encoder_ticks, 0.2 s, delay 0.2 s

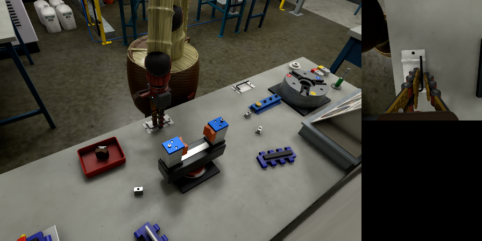R joints 54 1 39 112 1 28 -126, 276 -332 30, 0 1 -100, 95 -32 0, 12. Torso joints 207. Camera 684 -769 692, -39 56 -73, 78 63 7
2660,2061,2496,3318,2058,2366,617,12,207

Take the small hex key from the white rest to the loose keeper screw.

2649,2062,2484,3312,2033,2395,650,18,207
